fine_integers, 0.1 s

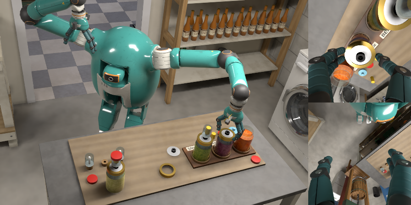R 282 -114 398, 0 0 -100, 0 100 0, 126, tips 0 -75 146, 12 74 147, -12 74 147. L 292 654 161, 1 0 -100, -30 -96 0, 70, tips 0 46 145, 12 -40 147, -12 -42 147. Base. Camera 1560 622 1259, -75 -20 -63, -34 94 10
28231,-11398,39762,10,31393,18,12610,0,-7490,14558,1152,7364,14674,-1151,7364,14674,29193,65434,16120,-31051,4704,-146,7011,0,4590,14530,1151,-4029,14661,-1152,-4234,14677,0,0,0

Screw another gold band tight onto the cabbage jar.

28232,-11442,39720,11,31399,25,12610,0,-7487,14559,1151,7361,14675,-1151,7361,14675,29210,65434,18206,-31052,4685,-150,7839,0,5025,14530,1151,-4775,14662,-1152,-4784,14678,-5,-4,0
